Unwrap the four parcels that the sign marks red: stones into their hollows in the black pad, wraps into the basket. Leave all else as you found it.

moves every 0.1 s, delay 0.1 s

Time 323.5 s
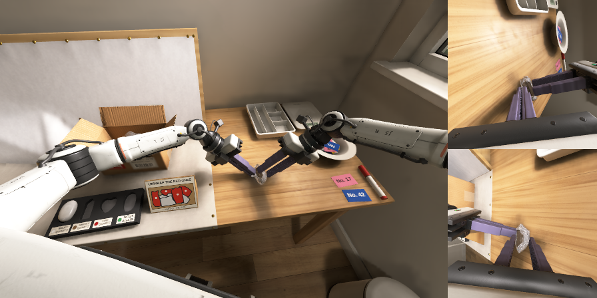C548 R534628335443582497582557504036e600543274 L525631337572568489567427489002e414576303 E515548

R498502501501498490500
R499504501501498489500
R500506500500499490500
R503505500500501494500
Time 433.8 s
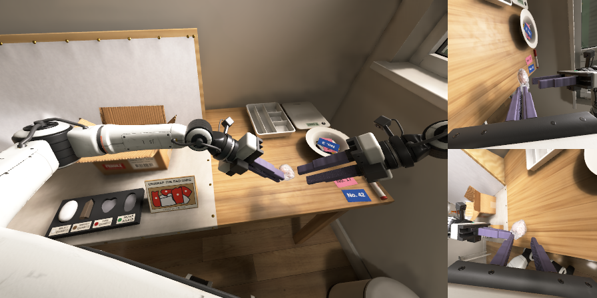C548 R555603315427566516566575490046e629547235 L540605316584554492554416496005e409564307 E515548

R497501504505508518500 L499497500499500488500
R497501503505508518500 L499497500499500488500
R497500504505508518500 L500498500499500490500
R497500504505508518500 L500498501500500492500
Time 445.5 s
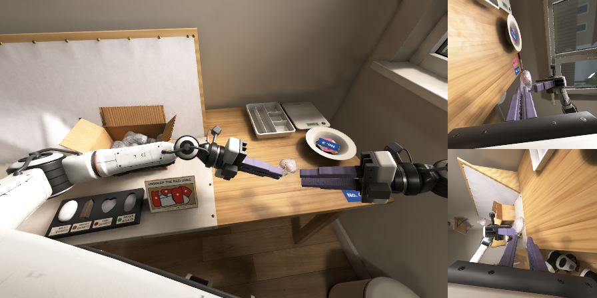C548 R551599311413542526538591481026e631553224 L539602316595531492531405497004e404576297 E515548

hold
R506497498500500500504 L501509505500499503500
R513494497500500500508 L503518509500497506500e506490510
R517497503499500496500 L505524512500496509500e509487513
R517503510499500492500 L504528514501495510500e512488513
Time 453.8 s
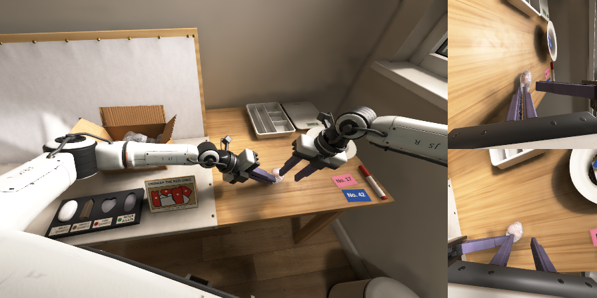C548 R554625330477597512596525484046e613539263 L542630329582557504557418503004e417572306 E515548

R499509502504491499500
R500511501501497500500
R500512500
R501512500
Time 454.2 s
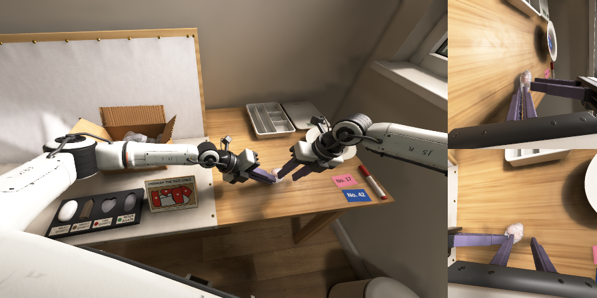C548 R554629331476596514597524500046e613542263 L542630329582557504557418503004e417572306 E515548

R503514499
R505516499
R508518499
R510518499
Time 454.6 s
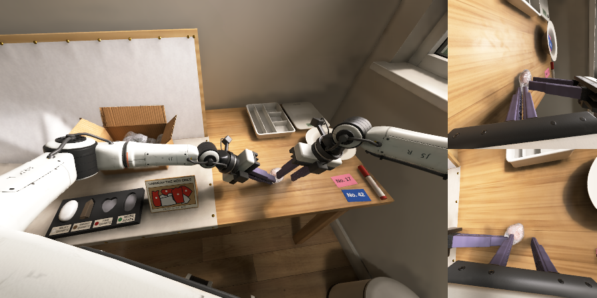C548 R554630332474595516596526501047e613543263 L542631329582557505557418503004e417572307 E515548

R510519499
R510519499
R509519498
hold
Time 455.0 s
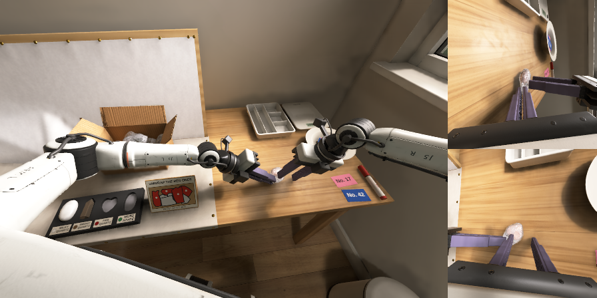C548 R555630333472595517596528502048e614544262 L542630329582557505557418502004e417572307 E515548

hold
R510520498 L499501501
R512520498 L499502501
R513521498 L499502501
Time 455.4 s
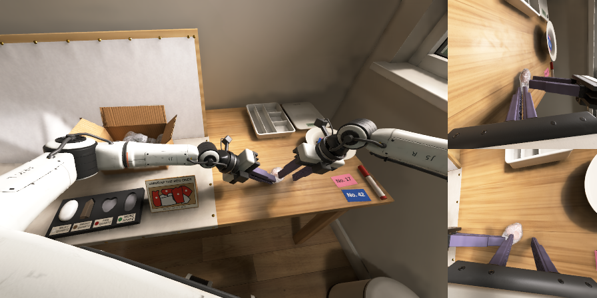C548 R556630333472594517596528503048e614544262 L542630329582557505557418502004e417572307 E515548

R514521498 L498502501
R515522498 L497502501
R516522498 L497503501
R518523499496503493507 L497504501
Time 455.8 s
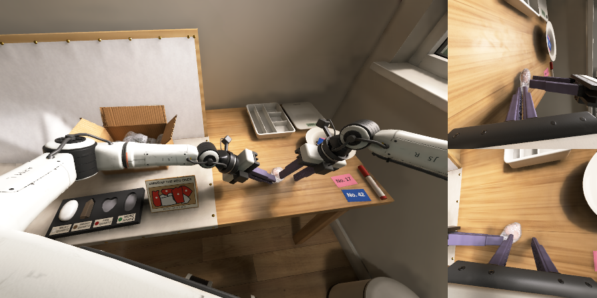C548 R557630333470594517595530503049e615545261 L542630329582556505556417502004e417572307 E515548

R517522499 L496504501
R514520500
hold
hold
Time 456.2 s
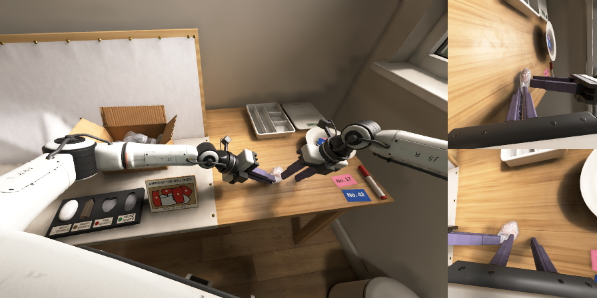C548 R558631332471594515596529503047e615545261 L542630329583556505556417502004e417572307 E515548

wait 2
R513512500498502495490 L498503501
R513502499499502496500e501493500 L500503501
R509491500499501497500 L500502500
R502478500500499502484 L501498500
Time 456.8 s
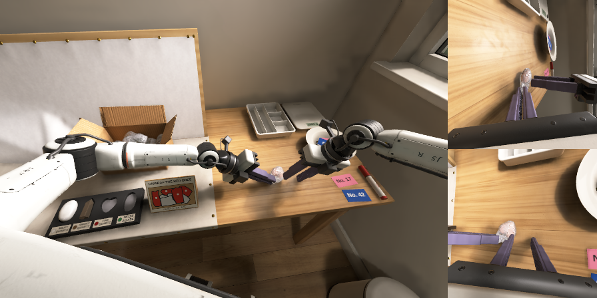C548 R560631331473595515596527501046e616544260 L542631329582557504557418503004e417572306 E515548

R500475498500501507500 L501494500
R502481496498502511500 L502490500
R503485495497502515500 L502486500500500499500
R503487494497503517500 L502484499e497491503
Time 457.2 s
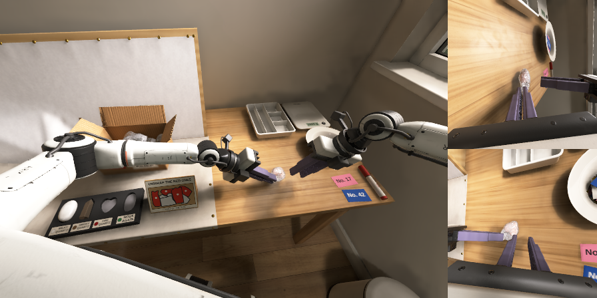C548 R561622331464592514593536500030e619542256 L542628329582557504557418503004e417571307 E515548

R503487494496503517500 L502484499500500498500
R503487495496503518500 L504483499500500496500
R500488495496503518500 L504483499500500496500
R499488495496504517494 L505483499500500496500
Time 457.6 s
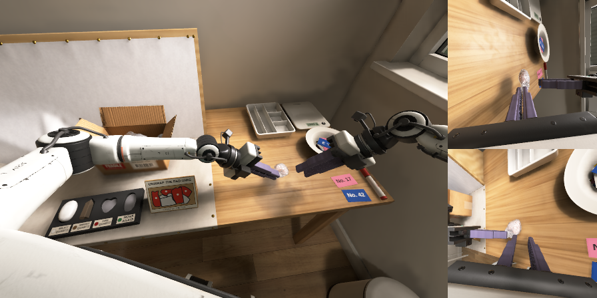C548 R562616328442581511580559494030e622546250 L543621328584554505554416503004e416568307 E515548

R496488496497503517500 L505483500500500496500
R495489496497502518500 L504484500500500496500
R494490496497502518500 L504485499501500496500
R493490497498502517500 L504488499501500497500
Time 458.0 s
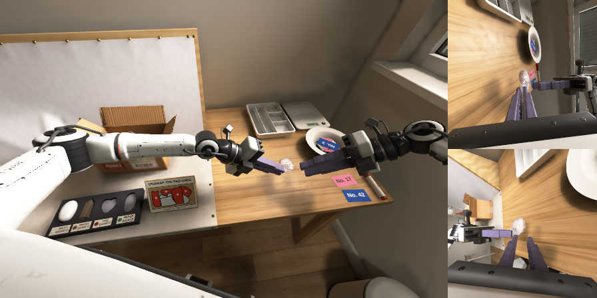C548 R561611326423563510561578487024e623552246 L545614328587549504549413503004e415568307 E515548

R493491497498502516500 L502493500500500498500
R494493498498502513500
R496496499499501507500
hold
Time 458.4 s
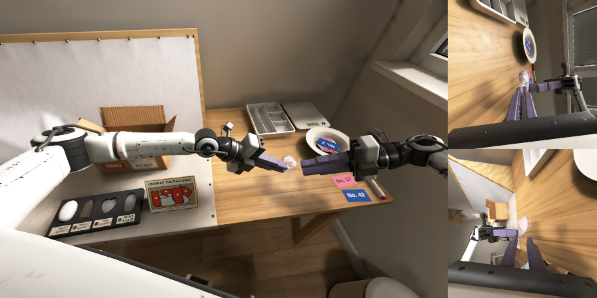C548 R558607325411543511541589482024e623558245 L546610328588547505547412502004e415567307 E515548

hold
hold
R496503501500500503500 L500500500
R493505501501500505500
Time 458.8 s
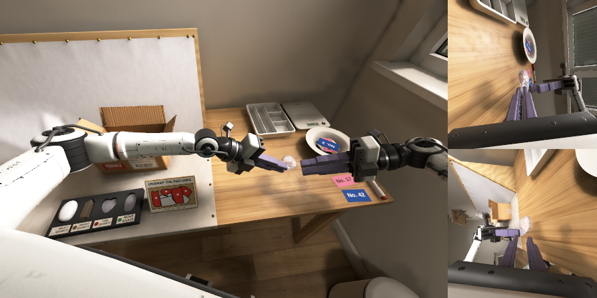C548 R558607325410541511539590482024e622558245 L546610328588547505547412502004e415568307 E515548

R491506502501501506500
R489506502501501506500
R489505502501501504500
R490504502
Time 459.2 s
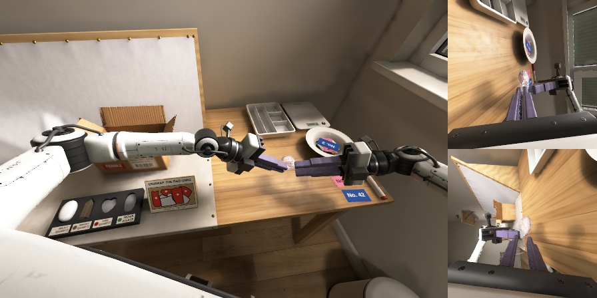C548 R553609325406533513531594483024e620563246 L546610328588547505547412503004e415567307 E515548

R491503501
R493503500
hold
hold
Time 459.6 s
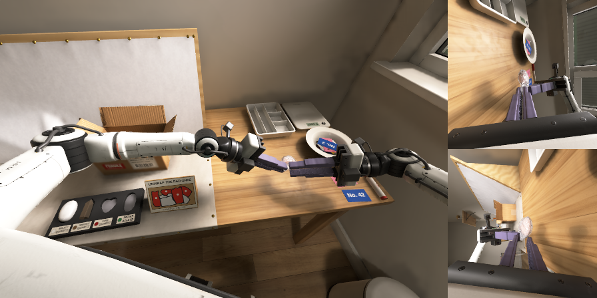C548 R550610326406532513530594483024e620564246 L546610328588547505547412502004e415567307 E515548

R500500500500500500476
hold
hold
hold
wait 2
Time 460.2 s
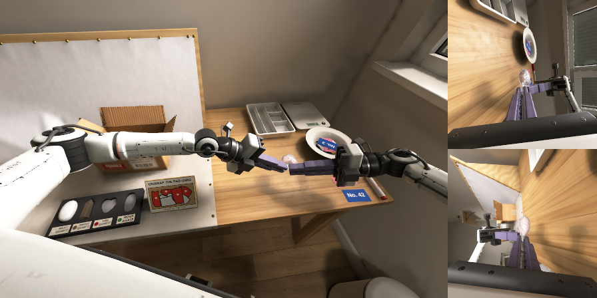C548 R550610326406532513530594483005e619564246 L546610328588547505547412503004e415567307 E515548

hold
R500500500
hold
R499499500
hold
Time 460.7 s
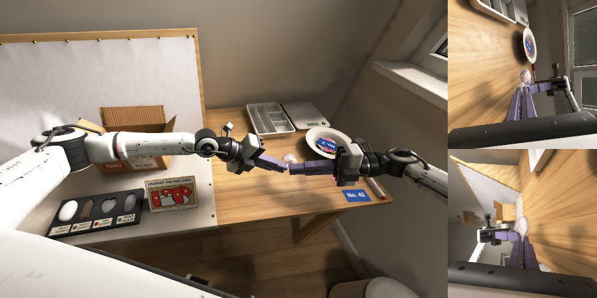C548 R550610326406532513530594483005e619564246 L546610328588547505547412502004e415567307 E515548

hold
hold
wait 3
R500498501501502502500 L500498500500499497500
R501496501501505505500 L500496500501498495500
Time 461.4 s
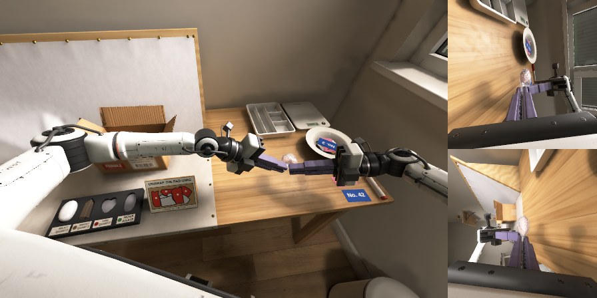C548 R550610326406532514530594483005e620564246 L546610328589546505546411503004e415567307 E515548

R502496500502506506500 L499495500501497494500
R502496500502506505500 L499495500500497494500
R503495500502506505500 L499495500501497494500
R503495500502506505500 L498495501501496493500
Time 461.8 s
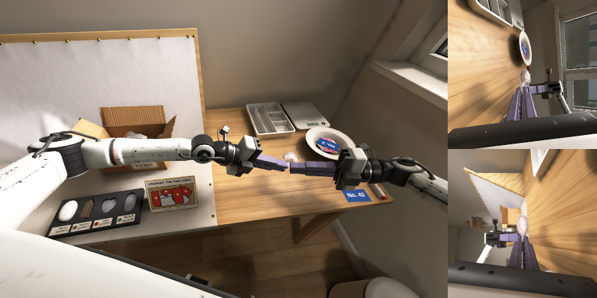C548 R550608326405524522521596483005e621566241 L546608328592538509538408503004e412570305 E515548

R504496501501507506500 L498495501501496493500
R504496501501507506500 L497495501501497494500
R505496501502507505500e504501488 L497495501500497494500
R506496501502507505500 L497496501500496494500
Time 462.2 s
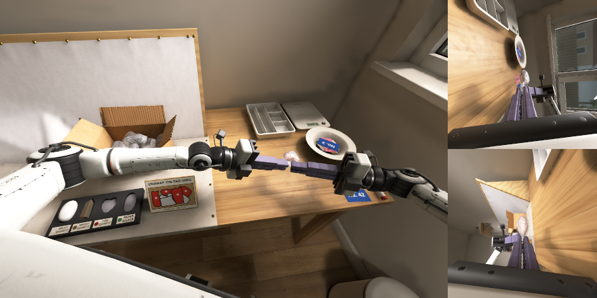C548 R550606326406515531510598484005e622568236 L546606328595529513529404504004e410575302 E515548

R506497501502507505500 L497496502501496494500
R506497501502507505500 L496496502501496494500
R506498501501505503500 L496497502
hold
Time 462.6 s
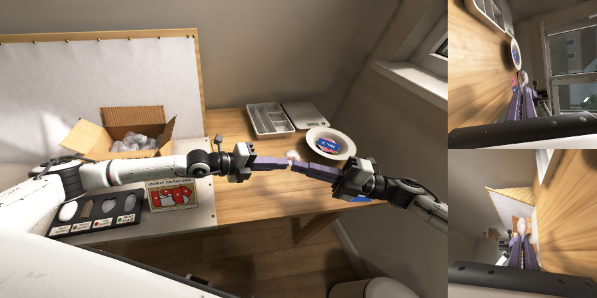C548 R550604326408507538502599486005e623570232 L546604327596521518521402504004e409581297 E515548

hold
hold
R508501500 L495500503
R509501500 L494500503
R511502500 L493501503
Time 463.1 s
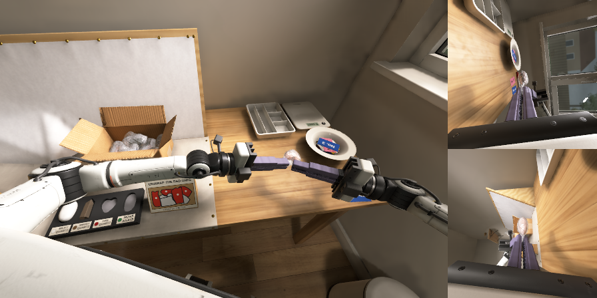C548 R551604326408507539501599486005e623570231 L546604327596521518520402504004e409581296 E515548

R512502501 L492501504
R513502501 L492501505
R513501501 L491501505
R513502501
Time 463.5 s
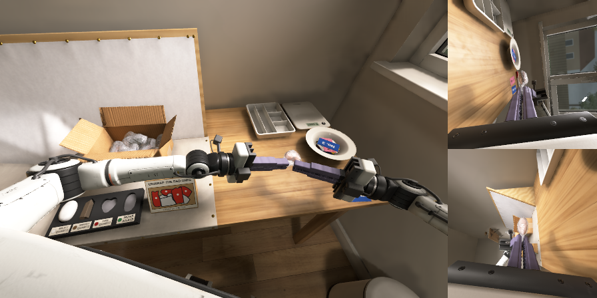C548 R551604326408506538501599486005e623570231 L546604327596521517520402504004e409580297 E515548

hold
hold
R513502501499505499500 L491502505500497500500
R514502501499507499500 L490502505500496500500
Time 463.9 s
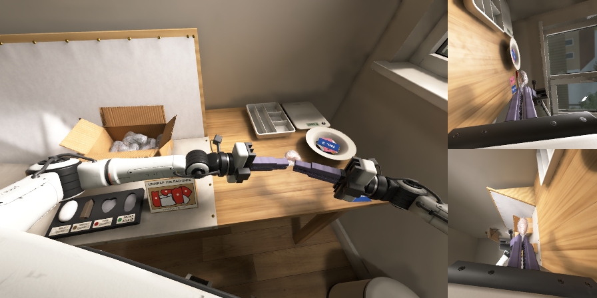C548 R552604325408506538501599486005e623570232 L546603327596520517520402504004e409580297 E515548

R515502501500508498500 L489501506501495501500
R516502501500508498500 L488502507501495501500
R518502501499508499500 L488502507500495500500
R519503502500509499500 L488502507500495501500
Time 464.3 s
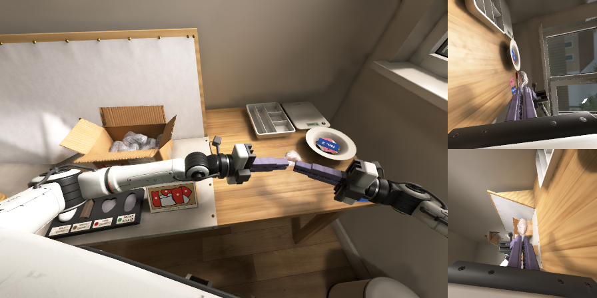C548 R552604325410506543500599486005e624570228 L546603327596520519520402504004e409585293 E515548

R519503502500509498500 L487502507500495501500
R520503502499509498500 L486502508500495501500
L486502508501495501500
R519503502 L487503508
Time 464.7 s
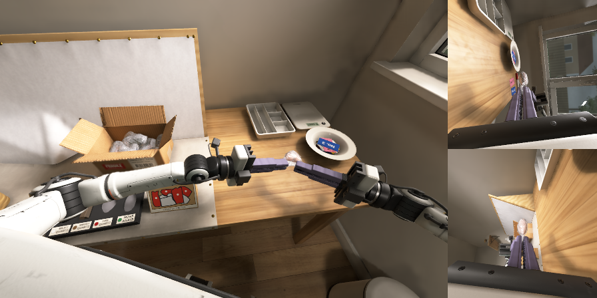C548 R552603325412506548499599486005e625569225 L545603326596519522519402505004e409589290 E515548

hold
hold
R520503502500507498500 L486503508
R522503502500508498500 L485503509500495502500
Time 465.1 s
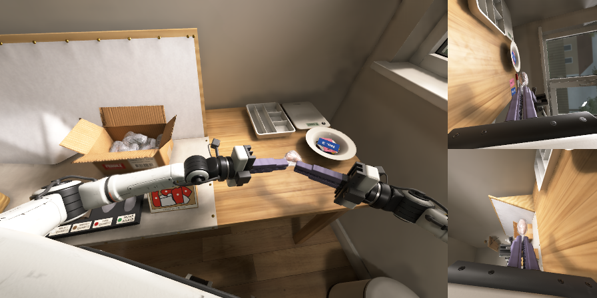C548 R552603325413506549499599486005e625569225 L545603326596519522519402505004e409590289 E515548

R523503501499509498500 L484503509
R524504502499509498500 L484503509
R525504502500509498500 L483503510501495501500
R526504502500510498500 L482503510e489504488
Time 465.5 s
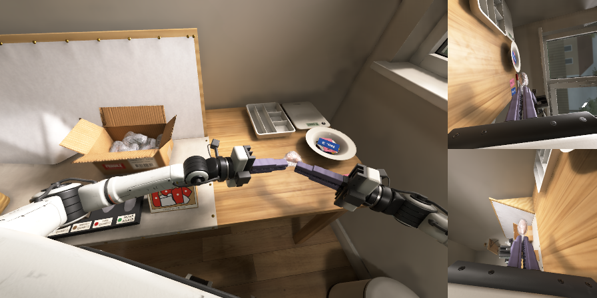C548 R553603324415506552498599486005e626569222 L545603326595519523519402505004e409591288 E515548

R527504502499510498500 L481503510500494502500e489504488
R528504502499510498500 Le490505487
L482504511
L482504511501495502500
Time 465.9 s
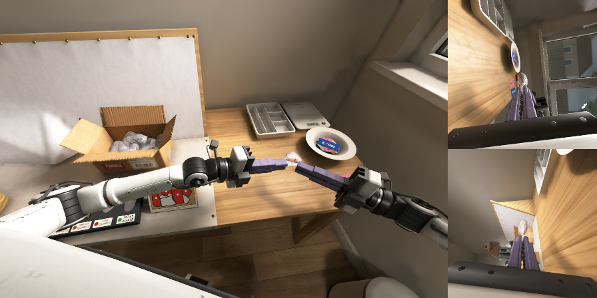C548 R553603324417505556497599486005e626569220 L544603326595519524518402506004e409591287 E515548

hold
hold
R528504502499508498500 L481503511
R529504502499509498500
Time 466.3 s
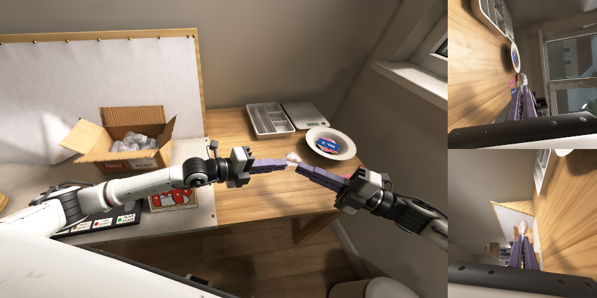C548 R553603324417505556497599487005e626569220 L544603326595519524518402506004e409592286 E515548

R529504502499510497500 L480504512
R529505502 L479504512
R530505502499509497500
R530505503499510497500 L480504512
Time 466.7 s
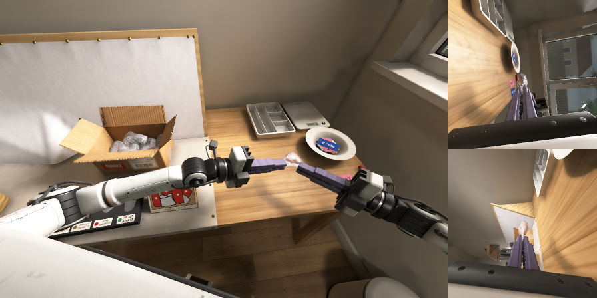C548 R554603324419505559497599487005e627569218 L544603326595519524518402506004e408591286 E515548

R530505502499510497500 L479504512
R530505502 L479504512
R529505502499508498500
hold
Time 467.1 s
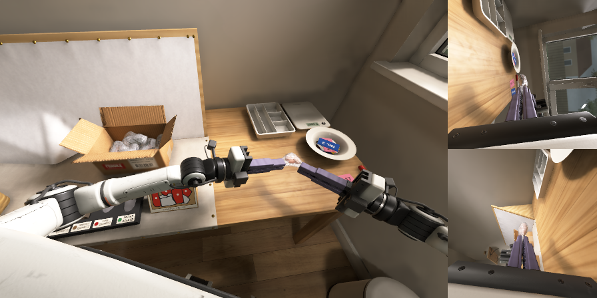C548 R555603324421505561496599487005e627569216 L543603326595519524518402506004e407591286 E515548

hold
R527504502499507497500
hold
hold
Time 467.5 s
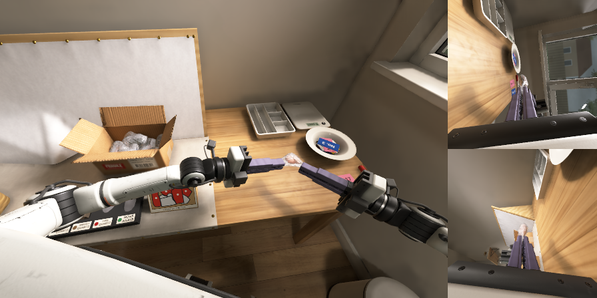C548 R556603324422505562496599487004e627569216 L543603327595519525518402506004e407591286 E515548

hold
hold
R524511504496511495500 L484510513500494505500
R523517505493515492500 L484516515499492507500
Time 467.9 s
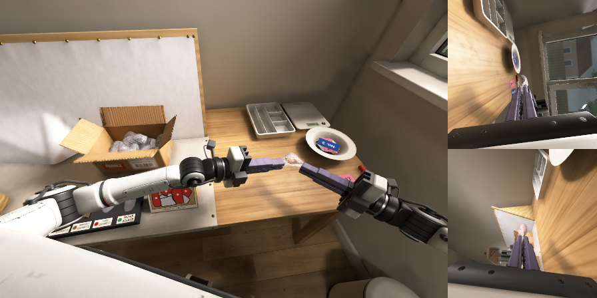C548 R556603324422505562496599487004e627569216 L542603327595519525518402506004e407591286 E515548

R522519505493516491500 L484518516498491508500
R522519505493515491500 L484518517498491508500
R522519505492515491500 L484519517498491508500
R521519505492516491500 L484519517498491509500e503509489
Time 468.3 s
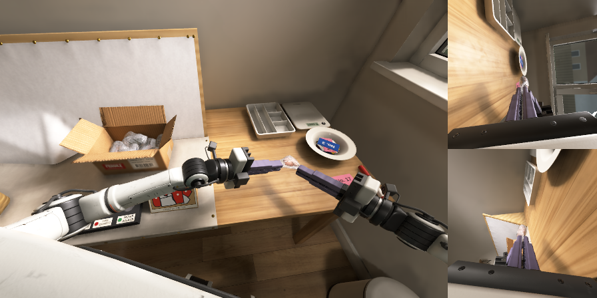C548 R556609325431517571502598479004e628568213 L542609329592527529525404510004e410596282 E515548

R521519505492516490500 L484518518498491509500e504508491
R521520504492516490500 L485519518499491509500e505509490
R520520504492516490500 L485519517499490509500e506509490
R520519504491515490500 L485519517498490510500e507508491
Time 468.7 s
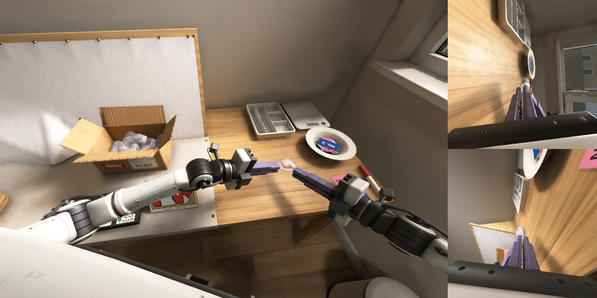C548 R556615327445530578507595469004e627568214 L542615332588535533532407516004e414599281 E515548

R520519503491515490500 L485518518498491510500
R519520502492515490500 L485518518499491509500
R518520502492515490500 L485519518499490510500
R518519502491515490500 L485519518499490510500
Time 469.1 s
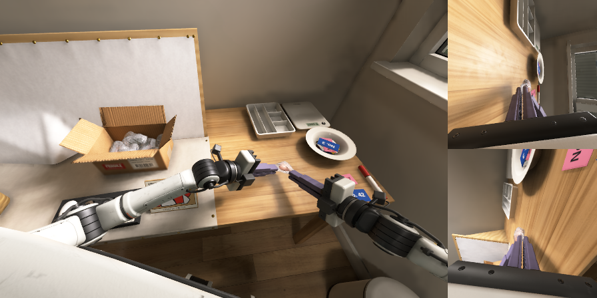C548 R555621329459542581510590459004e626571217 L542621334582544537539410522004e419601279 E515548

R518519502491515490500 L486519518499491510500
R518518501492515490500 L486518517499491509500
R518513499494511492500 L485512515500492507500
L485507513501494506500
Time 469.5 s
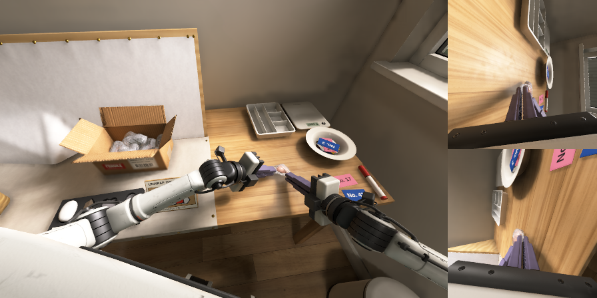C548 R555628331475553581511585448004e622576223 L543628337575552540544415528004e424603278 E515548

L485504512501495505500
L485504512
hold
R518505497498506496500
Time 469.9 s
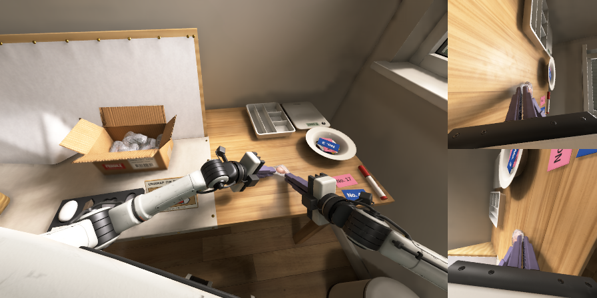C548 R555628331477554581511584447004e622577224 L543628337574554540545416529004e425603278 E515548

R519505496498509496500 L484505513502494504500
R520505495499511496500 L483505514
R521506494499513495500 L483505515502493504500
R522506494498514495500 L482505516502492504500
